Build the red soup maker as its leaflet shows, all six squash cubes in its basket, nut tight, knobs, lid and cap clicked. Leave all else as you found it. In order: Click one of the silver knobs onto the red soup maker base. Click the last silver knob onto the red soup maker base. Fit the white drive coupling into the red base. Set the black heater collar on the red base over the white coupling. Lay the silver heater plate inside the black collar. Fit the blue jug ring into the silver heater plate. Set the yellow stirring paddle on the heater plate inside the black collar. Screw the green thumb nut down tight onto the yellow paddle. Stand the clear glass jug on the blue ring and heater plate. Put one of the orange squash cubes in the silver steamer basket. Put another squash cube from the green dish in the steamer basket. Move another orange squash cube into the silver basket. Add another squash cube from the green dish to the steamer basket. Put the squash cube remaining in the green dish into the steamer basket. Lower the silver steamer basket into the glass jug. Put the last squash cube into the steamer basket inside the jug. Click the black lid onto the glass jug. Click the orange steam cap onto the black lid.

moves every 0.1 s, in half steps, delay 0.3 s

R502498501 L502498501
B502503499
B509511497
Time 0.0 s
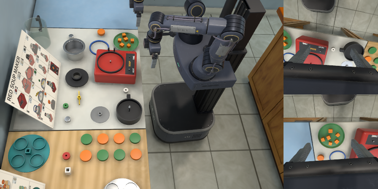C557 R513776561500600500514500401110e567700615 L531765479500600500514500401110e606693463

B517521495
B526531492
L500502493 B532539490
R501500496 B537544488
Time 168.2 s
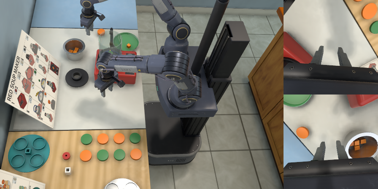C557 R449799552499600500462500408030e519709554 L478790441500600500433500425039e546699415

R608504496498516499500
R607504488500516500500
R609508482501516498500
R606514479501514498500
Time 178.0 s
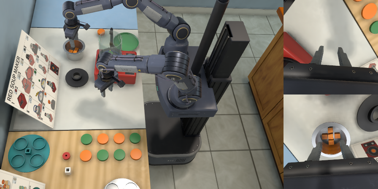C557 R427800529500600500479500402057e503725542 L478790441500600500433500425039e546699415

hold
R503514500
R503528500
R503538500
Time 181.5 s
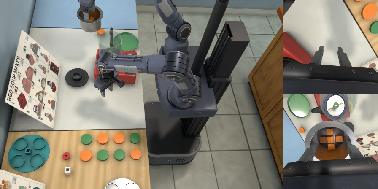C557 R457735513500600500479500402079e526702537 L478790441500600500433500425039e546699415

R562526467
R536538482
R518538493
R507522498
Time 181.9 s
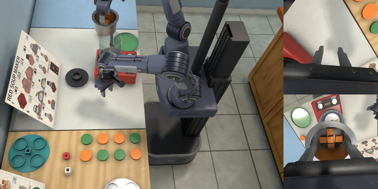C557 R477731501500600500480500402079e542694541 L478790441500600500433500425039e545700416

hold
hold
hold
hold
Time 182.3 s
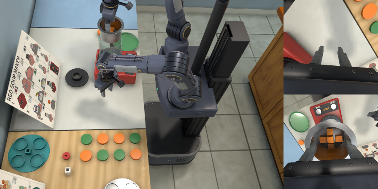C557 R480738500500600500480500402079e544693542 L478790441500600500433500425039e545700416

R502512501498500499500
R502528501
R503538502500500497500
R503540502
R502544501
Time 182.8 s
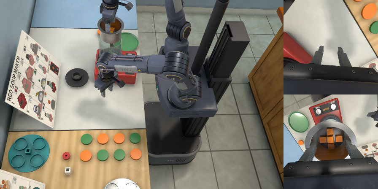C557 R480739500501600500480500402079e544693543 L478790441500600500433500425039e546700416

R502546501
R503546502
R503544502
R502540501
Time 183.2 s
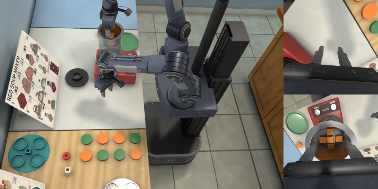C557 R480749500502600500480500402079e544693544 L478790441500600500433500425039e546700416

R502534501
R502518501
hold
R503498500
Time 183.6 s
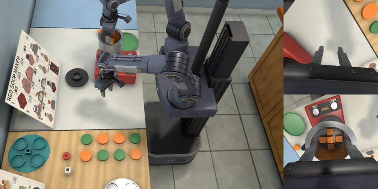C557 R480758500502600500480500402079e544694544 L478790441500600500433500425039e546700416

hold
R503498500500500500490
R502498501500500500490
R503498502500500500490
R503498502500500500494
R502496501
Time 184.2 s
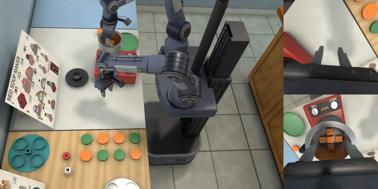C557 R480761500502600500480500402079e543694544 L478790441500600500433500425039e546700416

R503476500
R502454501499500502500
R490442507499496504500
R471444516501492508500
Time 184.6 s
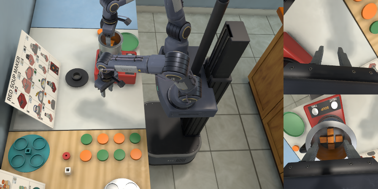C557 R480760500502600500480500402069e543694544 L478790441500600500433500425039e545700416

R443470529502488514500
R420500543504484518500
R407522550503478522500
R404534548502476527500
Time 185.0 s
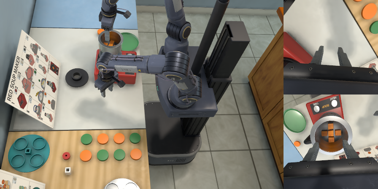C557 R475749502497600500484499401065e542694544 L478790441500600500433500425039e545700416

R409542544500476530500
R413544542500474530500
R421542538499474532500
R424544535497474530500
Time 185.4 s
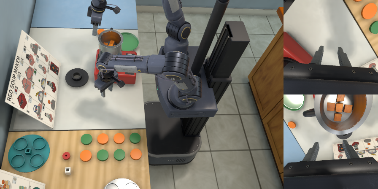C557 R455754511480598500500500400065e537696546 L478790441500600500433500425039e546700416

R428542533496474529500
R428544533493474530500
R430544530491474528500
R432542531490474530500
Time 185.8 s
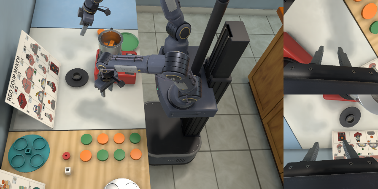C557 R437764519461592493519500402065e533699551 L478790441500600500433500425039e546699415

R433542529488474529500
R431544528488474529500
R432544527487474528500
R431546528485474526500
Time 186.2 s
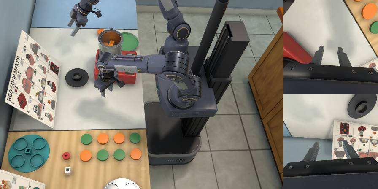C557 R422773526446581478538500407065e525705560 L478790441500600500433500425039e546699415

R429550531484474525500
R427550530482476524500
R426554532482476524500
R426558535482476524500
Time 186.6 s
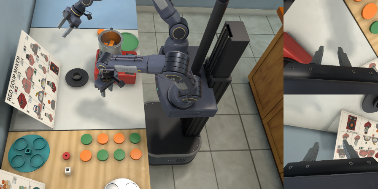C557 R406783531438567459555500416065e514722575 L478790441500600500433500425039e546699415

R435560533483480520500
R445556526486484515500
R460550517490488510500
R476542509492492507500
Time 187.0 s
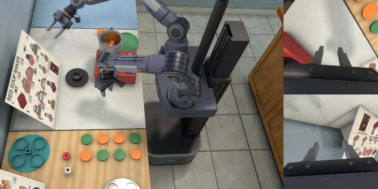C557 R390795539438551441569500428065e502752583 L478790441500600500433500425039e546699415

R489528504
R497510500498500503500
hold
hold
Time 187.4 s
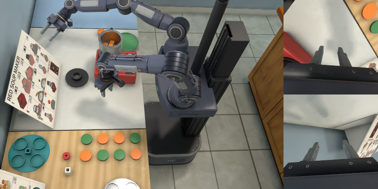C557 R383806542440543432575500434065e495770575 L478790441500600500433500425039e546699415

hold
hold
hold
R504498498
R505498496
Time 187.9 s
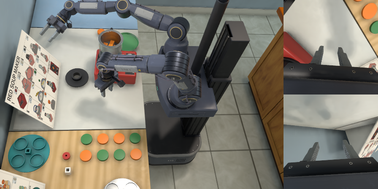C557 R382807542439542432575500433065e495771575 L478790441500600500433500425039e546699415

hold
R503496500
hold
R507496500501500498500
R523490512504500498500
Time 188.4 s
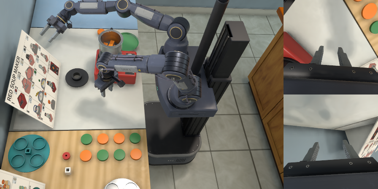C557 R382807542439542432575500433065e495770576 L478790441500600500433500425039e546699415

R544482528506498495500
R570472543510498490500
R590468553514496488500
R606466562516496485500
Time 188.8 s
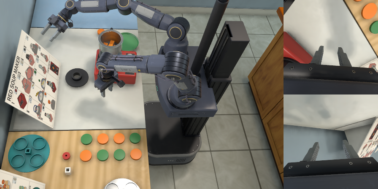C557 R386805545441545433575500434065e499765582 L478790441500600500433500425039e546699415

R615470567516494485500
R617474563518492486500
R620482560518492486500
R622490557517490488500
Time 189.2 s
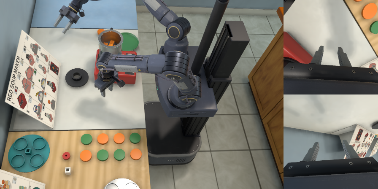C557 R404800556446556437576500435065e510750594 L478790441500600500433500425039e546699415

R625498557517488490500
R628502556517486490500
R627504551517486490500
R626504552517486490500
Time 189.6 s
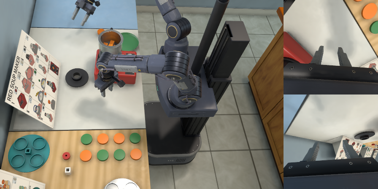C557 R430797570455568442579502439065e528733602 L478790441500600500433500425039e546699415

R627502553518486489500
R629502555518488489500
R627502553517488490500
R629504555516486489500
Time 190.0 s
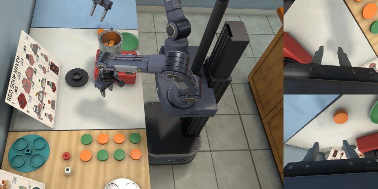C557 R460798583466579449585504448065e550718602 L478790441500600500433500425039e545700416

R628504556516486489500
R628502556518488489500
R626502555518488489500
R626502555517486490500
